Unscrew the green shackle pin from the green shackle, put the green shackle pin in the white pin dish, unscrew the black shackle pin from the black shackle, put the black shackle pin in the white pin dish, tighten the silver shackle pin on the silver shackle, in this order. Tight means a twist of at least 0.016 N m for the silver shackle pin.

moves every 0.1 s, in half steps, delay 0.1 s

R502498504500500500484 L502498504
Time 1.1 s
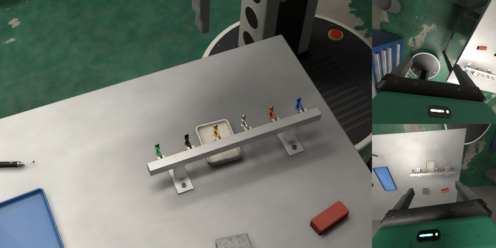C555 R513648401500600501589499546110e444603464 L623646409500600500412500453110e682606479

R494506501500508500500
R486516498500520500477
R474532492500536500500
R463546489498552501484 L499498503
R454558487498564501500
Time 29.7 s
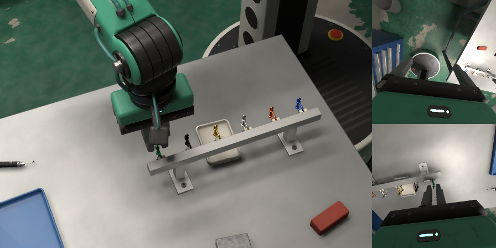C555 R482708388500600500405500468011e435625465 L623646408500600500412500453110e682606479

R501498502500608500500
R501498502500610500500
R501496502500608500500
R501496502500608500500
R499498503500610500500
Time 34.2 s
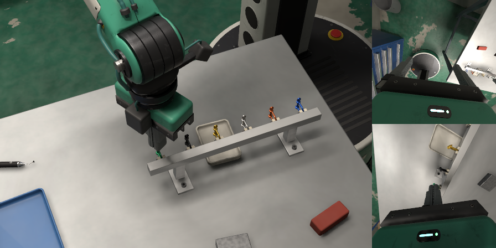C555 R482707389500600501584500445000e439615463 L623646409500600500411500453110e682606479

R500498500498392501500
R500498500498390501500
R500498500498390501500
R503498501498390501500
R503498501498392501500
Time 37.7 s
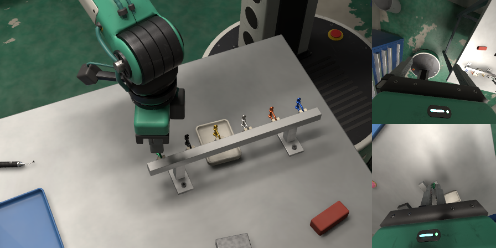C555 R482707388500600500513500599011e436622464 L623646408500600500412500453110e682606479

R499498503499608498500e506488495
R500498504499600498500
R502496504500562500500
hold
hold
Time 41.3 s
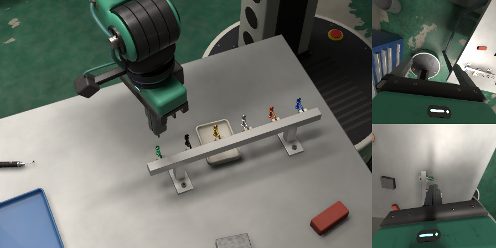C555 R484698391504600499445504584000e435618470 L623646408500600500412500453110e682607479

R529494555504594462500e502454568
R530504552510594460500
R534516543515590457500
R538528533519588456500
R536540518526582457500
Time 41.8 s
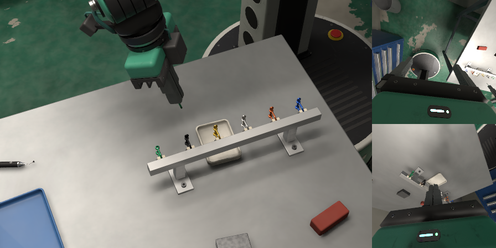C555 R492698404533594488529502596000e435608487 L623646409500600500412500453110e682607479

R534544506526570461500
R534548497515542475500e497518466
R530544494505512491500
R524536495
R516522497
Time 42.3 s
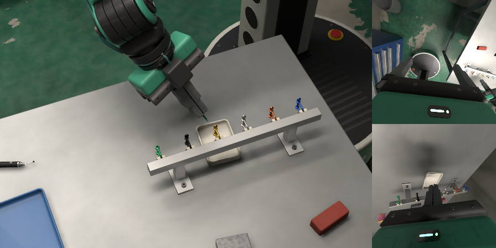C555 R501711405550584482569473568000e435611483 L623646408500600500412500453110e682607479

R507510501
hold
hold
hold
R507508501
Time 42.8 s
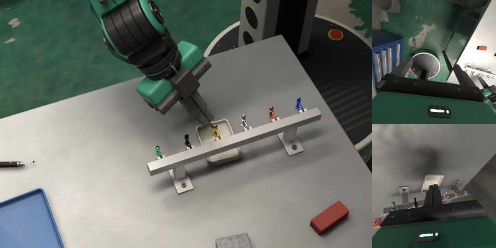C555 R503714405550584482568474568000e434613480 L623646409500600500412500453110e682607479

R513516500
R513518498
R508512498
R507506501
R504500503
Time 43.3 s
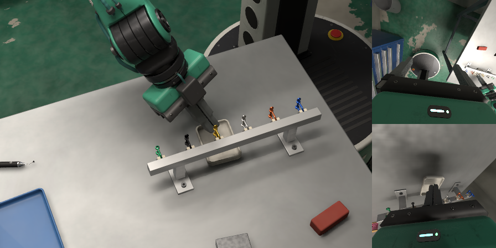C555 R505718404551584482568474568000e435615476 L623646408500600500412500453110e682607479

hold
hold
R499498503500500500510
R499498503500500500509
hold
hold
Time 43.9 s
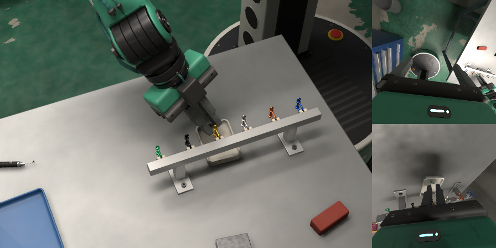C555 R505718404551584482568473568009e435615475 L623646408500600500412500453110e682607479

hold
hold
hold
R494484505505512502500
R486470509517526503500
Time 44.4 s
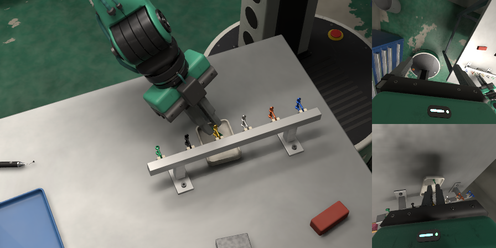C555 R505718404550585482569473567009e435613476 L623646408500600500412500453110e682607479

R478458510531548505500
R474452510542570509500e548408490
R473448513544582512500e568392485
R474450510542584513506e578396482
R476450501537586513500e566424484
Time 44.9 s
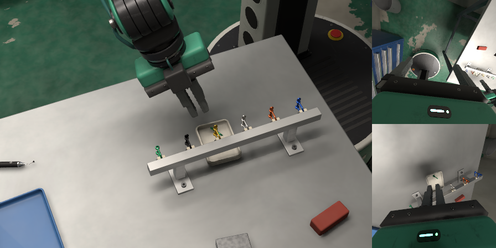C555 R499707406535593486593467515009e446594475 L623646408500600500412500453110e682606479

R478454486533588513500e538460486
R484468468527590516500e522488467
R493486452525590519500e527498440
R501504451518586520500e533504426
R503514456513578518500e543500424
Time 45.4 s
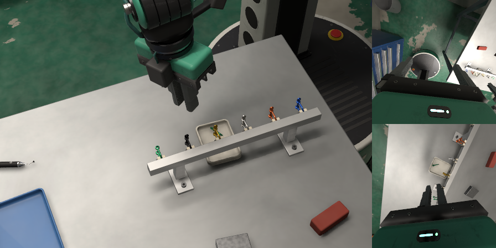C555 R494698400512599496572488432015e458583467 L623646409500600500412500453110e682606479

R503518474506556513500e529504441
R503518492502532508500e508514465
R501510502501514502500e498514483
R499502503500504500500e498508492
R501498502e498504496
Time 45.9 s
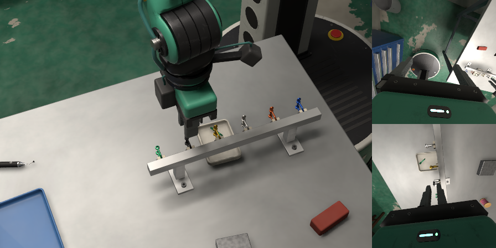C555 R494703393500600500535500406015e464584455 L623646409500600500412500453110e682606479

hold
hold
hold
R497506504
R497514504
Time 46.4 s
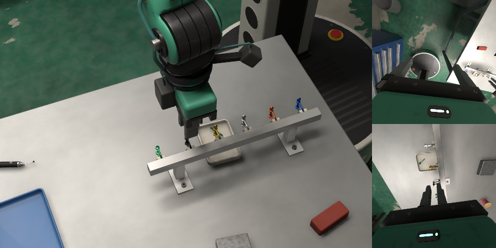C555 R494703393500600500535500406015e464584455 L623646408500600500412500453110e682607479

R497518504
R499514503500502500500
R502510504
R502506504
hold
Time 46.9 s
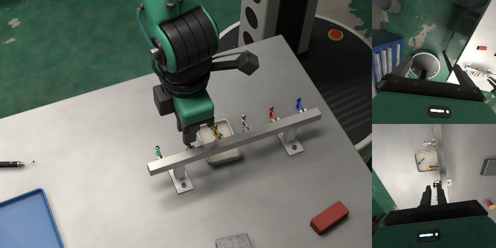C555 R494707393500600501534500406015e463586453 L623646408500600500411500453110e682607479

R501500502
R501498502498500501485
hold
hold
R500498504
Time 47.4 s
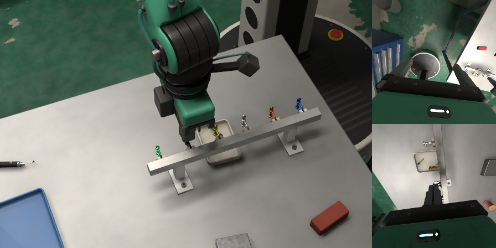C555 R494708393500600500534500406001e464586452 L623646408500600500412500453110e682607479

hold
hold
R500498504500458500500
R500498504500414500500e461538506
R500498504500398500500
R500498504501398502500e461542506
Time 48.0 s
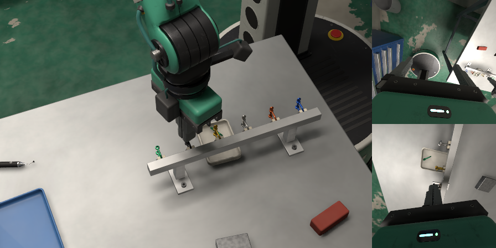C555 R494708393500600499569499428000e459589454 L623646408500600500412500453110e682606479

R500496504501400502500
R500496504501398502500e469540504
R500496504501398502500
R500496504500398500500e477536502
R500496504500398500500
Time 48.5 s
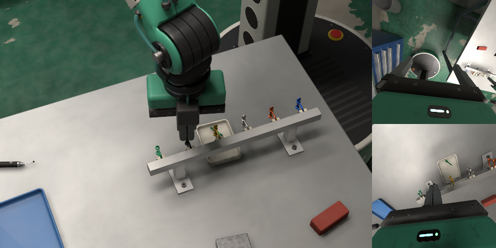C555 R494708393500600500599500517000e449600457 L623646408500600500412500453110e682606479

R500496504501398502500
R500496504501398502500e484530499
R500496504501400502500
R500496504500400500500
R500496504500400500500e489524501
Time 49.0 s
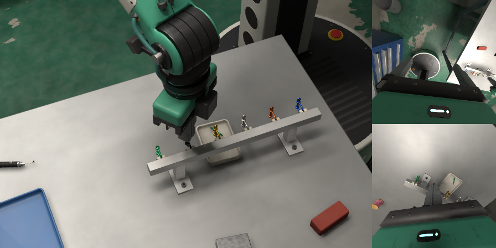C555 R494708393500600500541500591000e444607459 L623646408500600500412500453110e682606479

R500496504501400502500
R500496504501400502500
R500496504500398500500
R500496504498398501500e493516499
R500496504498398501500
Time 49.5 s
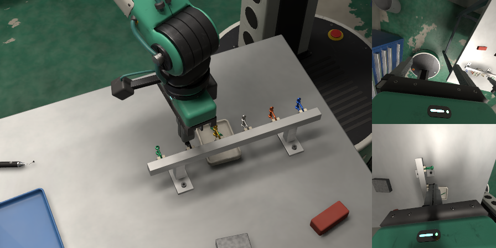C555 R494708393500600500448500586000e441613460 L623646408500600500412500453110e682606479

R500496504500398500500
R498496505501400502500
R498496505501400502500
R498496505500398500500
R498496505500406500511e499508498
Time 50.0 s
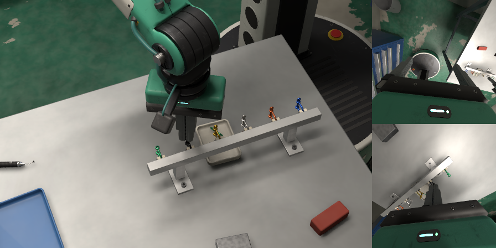C555 R494708393500600500400500496000e439618461 L623646408500600500412500453110e682606479

R498496505501442502500
hold
R501498502500498500500
hold
hold
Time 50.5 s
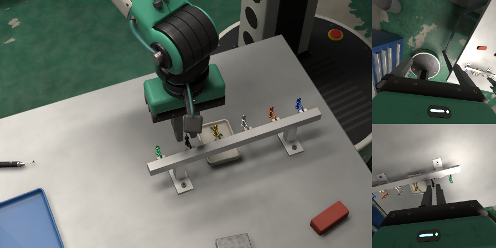C555 R493708393500600500404500470011e439618461 L623646409500600500411500453110e682606479

hold
hold
R502496504500546500500
R502496504500592500500
R501498502500608500500
R499498503499610498500
